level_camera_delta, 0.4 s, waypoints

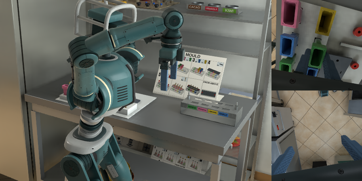R 120 438 1213, 0 100 0, 33 0 94, 110. L -311 823 2233, 0 100 0, 49 0 87, 29. Base. Camera 930, 1 36 93, 100 -2 0

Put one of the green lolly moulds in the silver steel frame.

R500500500 L522412495500500500494 B500500500
